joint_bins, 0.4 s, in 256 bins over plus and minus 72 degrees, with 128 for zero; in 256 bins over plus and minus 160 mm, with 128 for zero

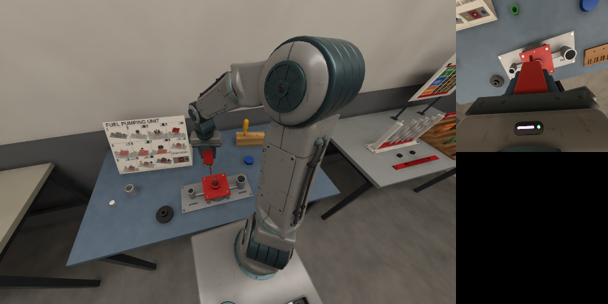R joints 33 11 51 122 -11 51 39, 431 85 253, 0 0 -100, -26 -96 0, 42. Torso joints 600. Base. Camera -1 128 759, 63 -19 -75, -29 -96 0

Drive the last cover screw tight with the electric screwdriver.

145 104 123 150 152 121 92 74 128 128 128 128
